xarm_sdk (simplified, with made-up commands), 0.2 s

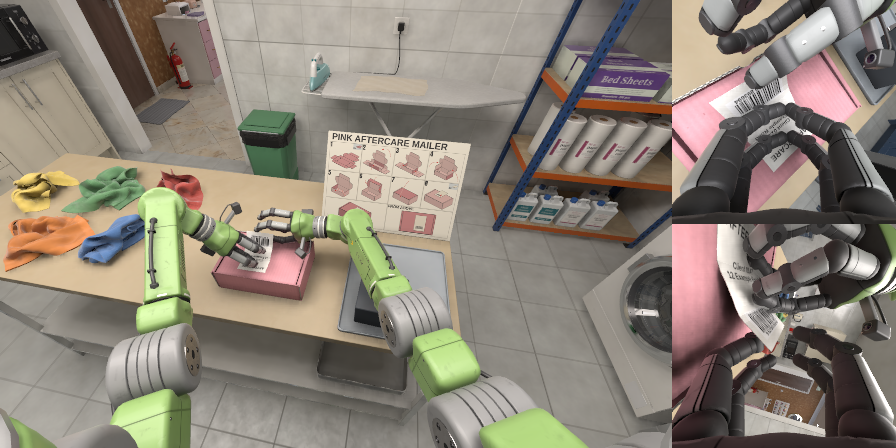R 642 204 950, 14 98 -15, -22 18 96, 19, tips 19 -17 147, 18 18 147, -18 18 147, -18 -17 146. L 574 218 914, 17 -55 -82, -72 -63 27, 0, tips 18 7 146, 18 -6 146, -18 -2 143, -18 11 146. Base. Head 0 46. Camera 109 1 1518, 69 1 -72, 1 -100 0
right.set_servo_cartesian([642.4, 204.0, 949.8, 99.0, 14.1, 174.0])
right.set_gripper_position(128)
right.move_thumb(18.8, -17.3, 146.5)
right.move_index(18.4, 17.7, 146.7)
right.move_middle(-18.4, 17.9, 146.6)
right.move_ring(-18.4, -17.4, 146.3)
left.set_servo_cartesian([574.3, 218.4, 913.6, 161.6, -30.1, -39.3])
left.set_gripper_position(0)
left.move_thumb(18.4, 7.2, 146.1)
left.move_index(18.4, -5.8, 146.1)
left.move_middle(-18.4, -2.4, 143.1)
left.move_ring(-18.4, 10.7, 145.8)
base.move(0.0, 0.0, 0.0)
head.move(0.5, 46.2)

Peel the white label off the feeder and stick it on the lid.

right.set_servo_cartesian([645.5, 204.7, 947.9, 99.1, 14.0, 174.0])
right.set_gripper_position(131)
right.move_thumb(18.9, -16.9, 146.4)
right.move_index(18.4, 17.2, 146.7)
right.move_middle(-18.4, 18.1, 146.6)
right.move_ring(-18.4, -16.9, 146.3)
left.set_servo_cartesian([574.4, 216.0, 901.7, 161.7, -30.4, -39.3])
left.set_gripper_position(2)
left.move_thumb(18.4, 4.3, 144.8)
left.move_index(18.4, -2.7, 145.0)
left.move_middle(-18.4, -4.0, 144.1)
left.move_ring(-18.4, 2.6, 144.2)
base.move(0.1, 0.0, 0.0)
